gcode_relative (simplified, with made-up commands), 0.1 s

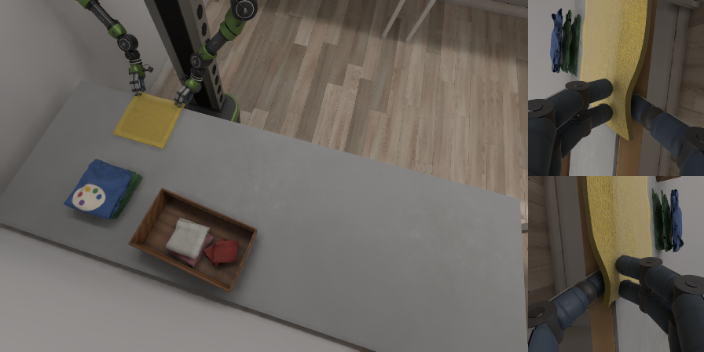R 269 -111 787, 89 35 -29, 31 0 95, 2, tips 0 -11 147, 12 8 146, -12 8 147. L 271 116 787, 90 -34 -29, -31 0 -95, 8, tips 0 15 145, 12 -11 147, -12 -9 147. Base. Camera 887 733 1835, -33 -9 -94, -28 96 1

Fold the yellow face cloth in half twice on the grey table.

T1 G91 G1 X-0.3 Y0.0 Z0.1 A0.0 B0.0 C0.0 S0.0
T1 M100 (thumb) 0.0 1.8 0.1
T1 M100 (index) 0.0 -1.2 -0.5
T1 M100 (middle) 0.0 -2.5 -0.2
T2 G91 G1 X0.0 Y0.0 Z0.0 A0.0 B0.0 C0.0 S0.0
T2 M100 (thumb) 0.0 -1.2 0.0
T2 M100 (index) 0.0 1.4 0.0
T2 M100 (middle) 0.0 1.6 0.1
